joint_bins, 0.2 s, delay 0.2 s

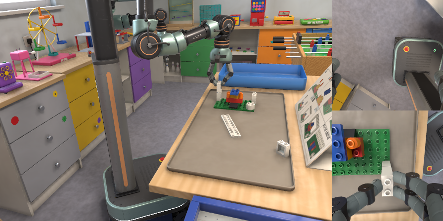R joints -15 9 118 10 -104 -140, 327 -264 853, -3 2 -100, -81 58 3, 10, tips 0 -14 144, 12 13 146, -12 12 146. L joints -33 19 131 16 -96 102, 242 280 863, 0 0 -100, 0 -100 0, 126, tips 0 75 145, 12 -74 147, -12 -74 147. Torso joints 811. Base. Camera -180 -1224 1222, 24 88 -42, 95 -29 -6

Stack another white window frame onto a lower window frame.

128 128 126 127 130 127 0 128 128 128 128 128 128 128 128 128 128 128 128 128 128 128 255 128 128 128 128 128 128 128 128 128 128 128 128 128
